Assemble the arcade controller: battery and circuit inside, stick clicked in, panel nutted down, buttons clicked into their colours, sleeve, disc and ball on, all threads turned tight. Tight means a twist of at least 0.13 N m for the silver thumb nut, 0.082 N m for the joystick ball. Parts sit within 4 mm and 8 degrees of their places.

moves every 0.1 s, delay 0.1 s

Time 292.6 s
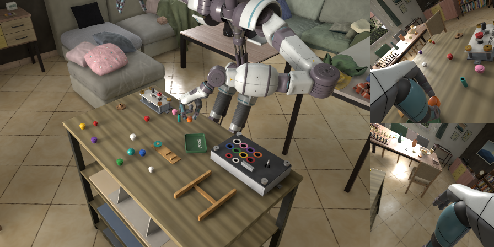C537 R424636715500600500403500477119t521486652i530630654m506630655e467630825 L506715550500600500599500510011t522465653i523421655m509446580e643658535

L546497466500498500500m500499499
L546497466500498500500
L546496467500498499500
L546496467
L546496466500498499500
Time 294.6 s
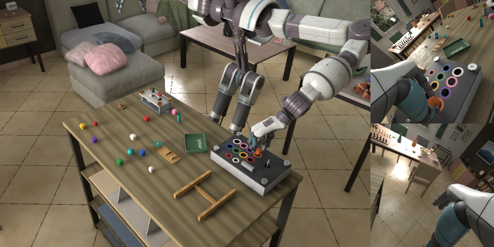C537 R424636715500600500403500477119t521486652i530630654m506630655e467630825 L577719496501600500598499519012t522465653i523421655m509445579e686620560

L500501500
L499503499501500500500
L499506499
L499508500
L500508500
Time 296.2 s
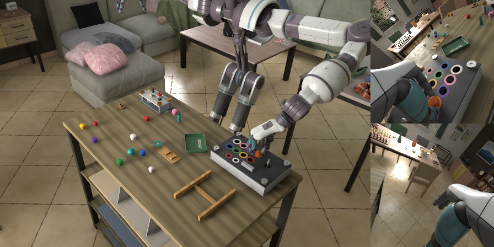C537 R424636715500600500403500477119t521486652i530630654m506630655e467630825 L577722496501600501598499519014t521467653i523419655m509445579e685621558

Lt500504500i499495500
Lt500503500i499495500
Lt501500500i499495500
L500499500
L500492500
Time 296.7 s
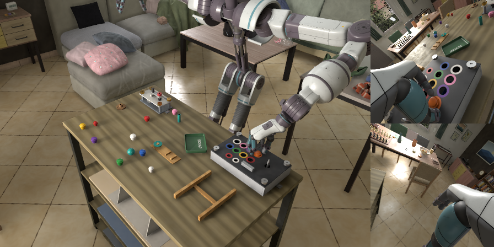C537 R424636715500600500403500477119t521486652i530630654m506630655e467630825 L577722496501600501598499519020t521470653i522415655m509445579e685621558

L500485500i500499500m500500501
L500487500i500501500m500501507
Lm500502509
Lm500502509
Li500501500m500500507
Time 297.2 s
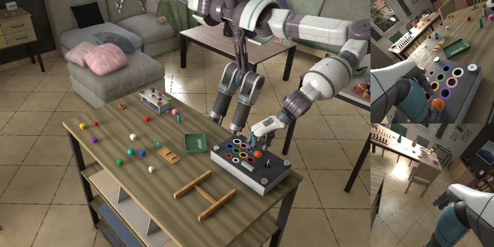C537 R424636715500600500403500477119t521486652i530630654m506630655e467630825 L577718496501600501598499519018t522469653i522414655m509446586e686620559

Lm500498504
L500499499t500497500i501504500m500499504
L501499499500499501500t500496500i501505500
L501499499i501505500
L501500499t499496500i500505500
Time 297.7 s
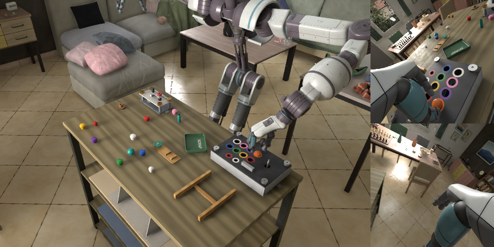C537 R424636715500600500403500477119t521486652i530630654m506630655e467630825 L577718496500600501598500520014t522466653i523418655m509446593e686620560

Li500505500
Lt499497500i500505500
L500501500t500496500i501505500
Lt500496500i500505500
L500501500t500496500i500505500
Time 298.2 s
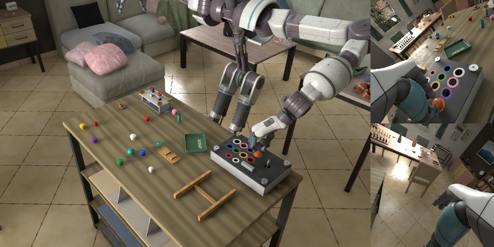C537 R424636715500600500403500477119t521486652i530630654m506630655e467630825 L577718495500600501598500520005t521461653i524425655m509446593e686620560

Lt500496500i500503500
Lt500496500
L500501500t500498500i500501500
L500502500t500495499i501507498m500500499
L500504500t500499500i500501500m499500500
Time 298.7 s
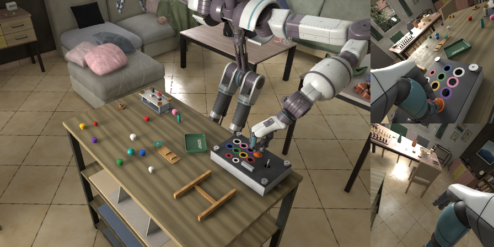C537 R424636715500600500403500477119t521486652i530630654m506630655e467630825 L577719495500600501598500520000t521456653i524429655m509446593e686620559

L500507500t500498499i500502499
L500510500t500500501i500497501
L500512500i500497501
L501515500t500501500i500498500
L501517500500501500500t500496498i500503499m501500498
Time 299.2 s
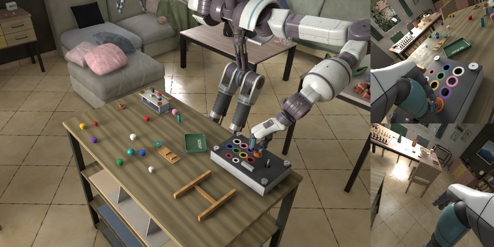C537 R424636716500600500403500477119t521486652i530630654m506630655e467629825 L576720495500600501598500520000t521454653i525432654m508446593e685621559

L501517500t501494498i501506498m501501496
L501511500t501492498i501508498
L501503500t501490497i501509497m500500496
L501499500t501490497m500500496
L501499500t502490497i502511496m500500496
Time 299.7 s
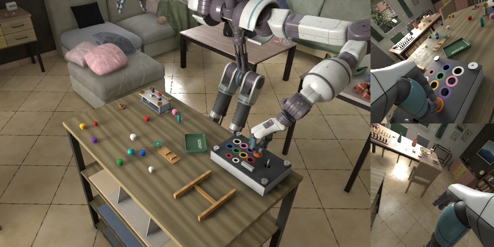C537 R424637716500600500403500477119t521486652i530630654m506630655e467630825 L576720495499600500598501519000t521452652i525432654m509447589e685621559

Lm500500496
Lt501492497i502510496m500500496
Lt501494498i501508497m500500496
L500498500t501495498i501507497
L499490501t500501500i500501499m500500501
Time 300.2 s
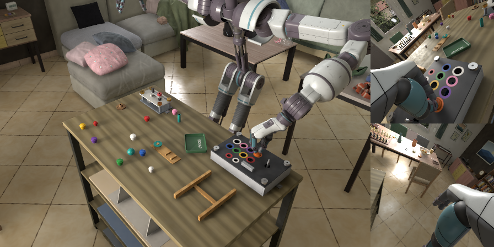C537 R424636715500600500403500477119t521486652i530630654m506630655e467630825 L576720495500600501598500519000t521451652i525432654m509446582e685620559

L495481502500499500500t500512501i499489500m500500503
L481475504t500520502i497479502m500500507
L466476507500498500500t500519501
L452481509500498500500
L447488510500497499500m500500503
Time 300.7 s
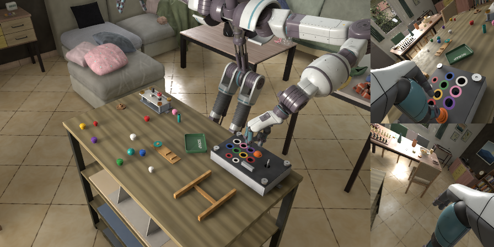C537 R424636715500600500403500477119t521486652i530630654m506630655e467630825 L568710497499600501598501521019t521470653i522414655m509447588e683622557

L443495510500497500500t500501500i500498499m500500503
L443497510500497500500
L443499511500497500500m500499503
L444500511500497500500
L444502511499497500500
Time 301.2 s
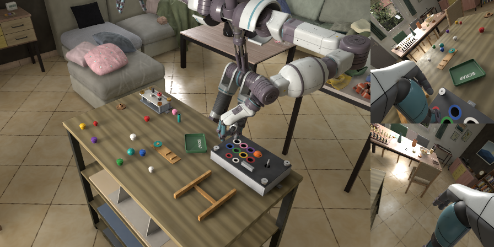C537 R424636715500600500403500477119t521486652i530630654m506630655e467630825 L542708503500600501597500526022t521472653i522412654m509446591e672634547

L443502510499497501500e461530478
L443502511499497501500
L443502510500496500500
L443503511500496500500
L443502511499497500500
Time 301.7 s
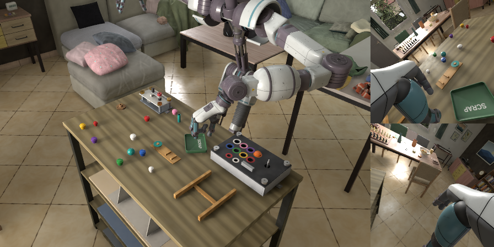C537 R424636715500600500403500477119t521486652i530630654m506630655e467630825 L511709509500600501595499532023t521472653i522412654m509446593e646653535

L444502511499497501500
L443502511499496501500
L443502510499496500500
L443502511499497500500e444516493
L443503511500497500500e444513495
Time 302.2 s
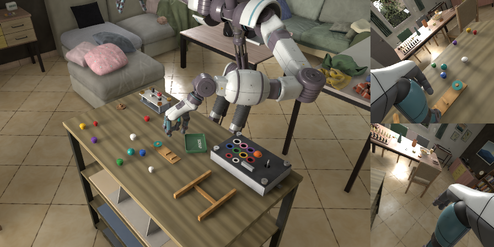C537 R424636715500600500403500477119t521486652i530630654m506630655e467630825 L483710515500600501593500538023t521472653i522412654m509446593e619664530

L444502511500496500500
L444503511499496500500
L444502511499496501500
L443502511499497501500
L443503511499497501500
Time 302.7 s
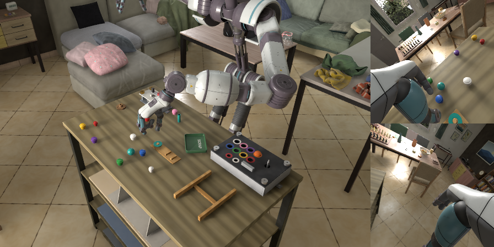C537 R424636715500600500403500477119t521486652i530630654m506630655e467630825 L454711521500600501590500543023t521472653i522412654m509446593e590670531

L443502510499497500500e443502510
L443503511500496500500e444500512
L443503510e444499514
L444505511499497501500e444500518
L444505510499497501500e445498521
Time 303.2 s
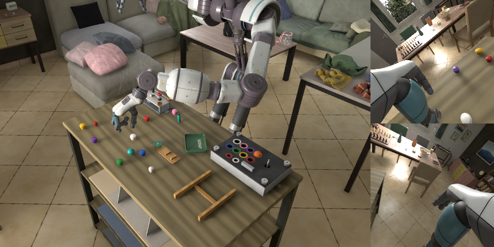C537 R424636715500600500403500477119t521486652i530630654m506630655e467630825 L426713527500600502588499548023t521472653i522412654m509446593e561670539

L444505510499497501500e445496524
L445511510499497500500e445498527
L446515510499497501500e446498530
L451521509499497501500e452500531
L460526506e460501529
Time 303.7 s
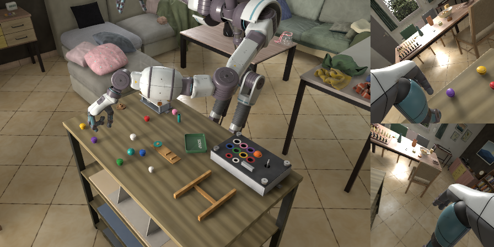C537 R424636715500600500403500477119t521486652i530630654m506630655e467630825 L399717533500600502585499553023t521472653i522411654m509446593e534668553

L476528504499499501500
L489524501
L498515498
hold
hold
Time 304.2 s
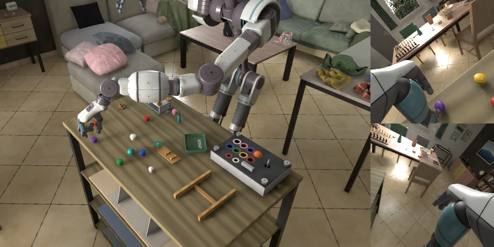C537 R424636715500600500403500477119t521486652i530630654m506630655e467630825 L389727535500600501584500554023t521472653i522411654m509446593e527671560

hold
L500501501
hold
hold
L501502500
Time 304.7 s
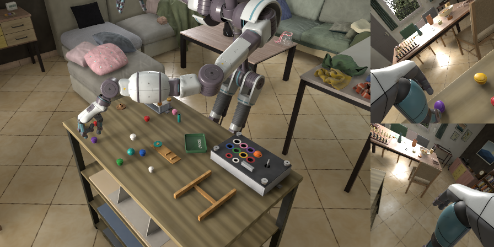C537 R424636715500600500403500477119t521486652i530630654m506630655e467630825 L389727535499600501584500554023t521472653i522411654m509446593e527671560

L501504502
L501506503
L501506503
L501506501
L500506500
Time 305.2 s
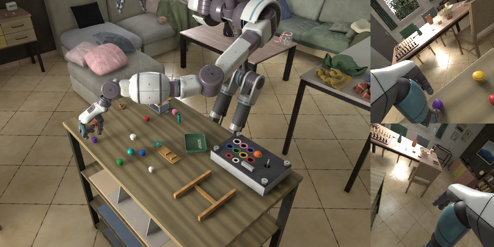C537 R424636715500600500403500477119t521486652i530630654m506630655e467630825 L390730536499600501584500554023t521472653i522411654m509446593e528672560

L500506500
L500506500
L500506500
L500506500
L500506500
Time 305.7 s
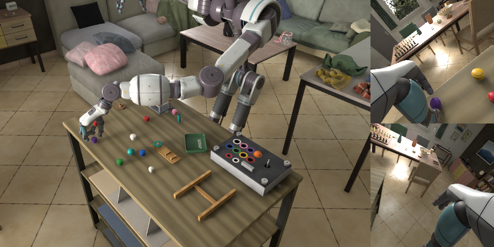C537 R424636715500600500403500477119t521486652i530630654m506630655e467630825 L390733536499600501584500554023t521472653i522411654m509446593e527674561

L500505500
L500503500
hold
hold
L500500499499500499500i500499500
Lt500496500i500502500
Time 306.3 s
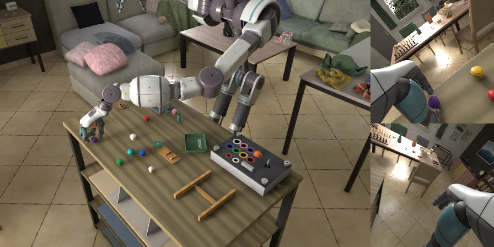C537 R424636715500600500403500477119t521486652i530630654m506630655e467630825 L390734536499600501584500554023t521472653i522411654m509446593e527674561

Lt500495500i500503500
hold
Lt500496500i500503500
Lt500497500i500503500
Lt500497500
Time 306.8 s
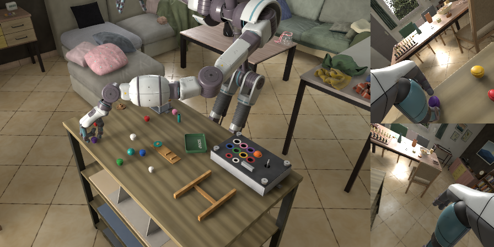C537 R424636715500600500403500477119t521486652i530630654m506630655e467630825 L390734536500600500584500554016t522466653i523415654m509446593e527674561

Lt499497500i500503500
Lt499497500i500503500
L500501500t500501500i500500501
Lt501497499i500502499m500500499
Lt501493498i501506498m500500496
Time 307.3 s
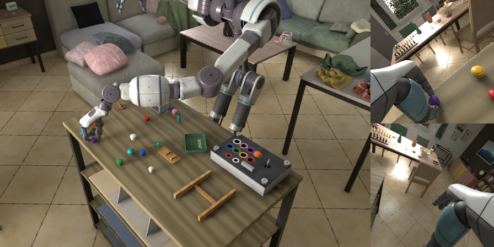C537 R424636715500600500403500477119t521486652i530630654m506630655e467630825 L390734535500600500584500554013t521465653i523416655m509446593e527674561

L500498500t501490498i501509498
L501490500m500500496
L506480499m500500496
L521474497t501491498i502510498m500500496
L537475494m500500496e539497469
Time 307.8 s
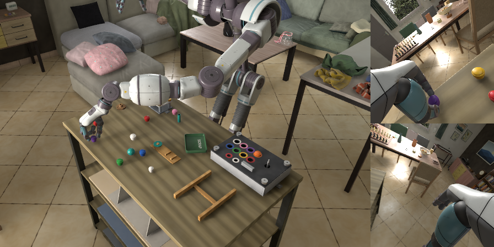C537 R424636715500600500403500477119t521486652i530630654m506630655e467630825 L391731535500600500584500554010t521462653i523418655m509446588e528673560

L551480491t501490498m500500496e551500465
L557483491e556501467
L560487491i501509498m500500496e558503471
L560490491e558502474
L559492491e557500477
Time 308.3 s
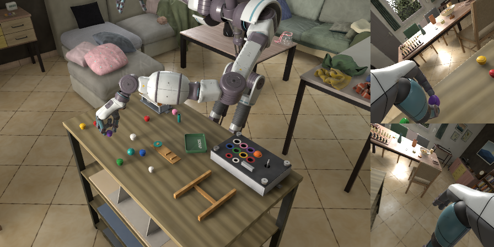C537 R424636715500600500403500477119t521486652i530630654m506630655e467630825 L417720531499600499584501554010t521462653i524418655m509445581e558674541

L559491491501501499500m500499498
L560492491
L560492491
L560493491
L560493491e558490490
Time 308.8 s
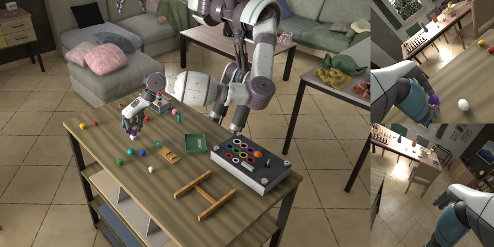C537 R424636715500600500403500477119t521486652i530630654m506630655e467630825 L443716526499600499585501553011t521462653i524418655m509444579e581673534

L560493491e559486492
L559492491
L559492491501501499500
L560492491
L560493491
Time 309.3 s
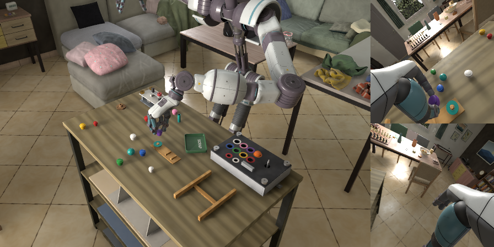C537 R424636715500600500403500477119t521486652i530630654m506630655e467630825 L476712521500600499585501553011t521462653i524418655m509444578e616666530

L560492490
L560493491
L560492491
L559492491
L559492491501501500500
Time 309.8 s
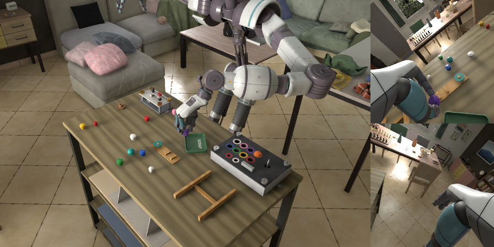C537 R424636715500600500403500477119t521486652i530630654m506630655e467630825 L505708515500600499585500553011t521462653i524418655m509444578e646653535

L559492491
L559492491
L559492491
L559493491
L559496491
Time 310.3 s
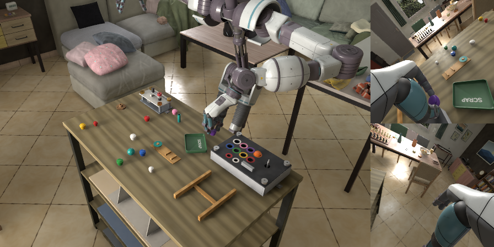C537 R424636715500600500403500477119t521486652i530630654m506630655e467630825 L535703510500600499586501552011t521462653i524418655m509444578e672634547

L559500490500501499500e536462532
L558506490t502490498e532465532
L556513491e527470530
L547524492501500500500
L535533494
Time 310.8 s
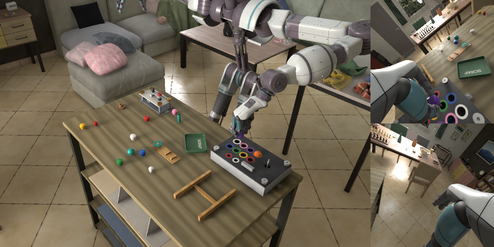C537 R424636715500600500403500477119t521486652i530630654m506630655e467630825 L561705506500600499586500551011t521462653i524418655m509444578e686619560

L520534496
L508527498
L501516499
hold
hold
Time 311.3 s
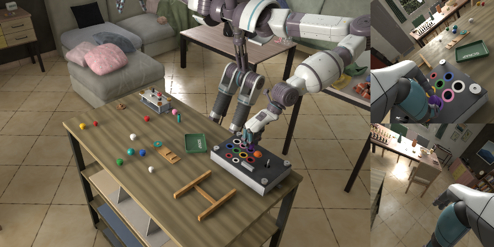C537 R424636715500600500403500477119t521486652i530630654m506630655e467630825 L571719504500600500586500551011t522462653i524418655m509444578e687617562

hold
hold
L499501499501500498500
L499503498502500497500
L499505498
